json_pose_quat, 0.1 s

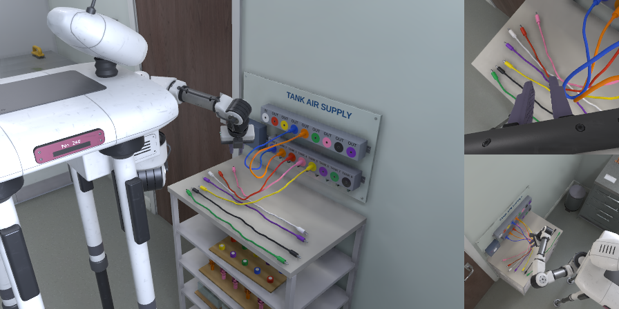R 635 51 236, 32 40 -86, 79 -61 1, 22. Base. Camera -256 -932 924, 59 66 -47, 75 -66 0
{"arm": {"position": [0.635, 0.051, 0.236], "rotation": [0.113, -0.864, -0.427, -0.242], "gripper": 0.022}, "base": [0.000, 0.000, 0.000]}

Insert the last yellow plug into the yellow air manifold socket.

{"arm": {"position": [0.629, 0.084, 0.201], "rotation": [0.133, -0.826, -0.497, -0.231]}}
